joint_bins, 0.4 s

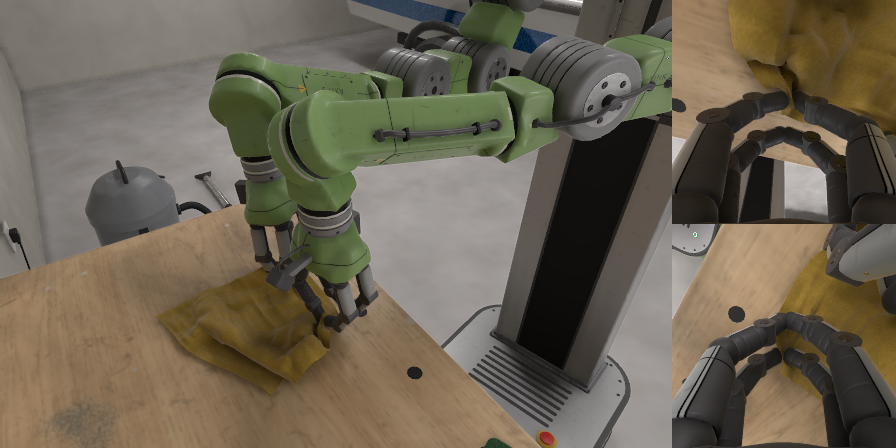R joints 2 29 55 24 129 146 96, 622 -184 919, -6 13 -99, 90 44 0, 0, tips 18 -2 147, 18 7 148, -18 6 147, -18 -8 147. L joints -25 69 8 18 140 123 -104, 640 -74 913, -8 -1 -100, 6 -100 0, 0, tips 18 11 145, 18 -4 141, -18 -4 142, -18 5 142. Torso joints 649. Camera 943 247 1364, -56 -59 -58, -71 70 -3

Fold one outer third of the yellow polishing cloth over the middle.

128 128 128 128 128 128 128 0 128 128 128 128 128 128 128 128 128 128 128 128 128 129 127 128 128 128 128 0 128 128 128 128 128 128 128 128 128 128 128 128 128
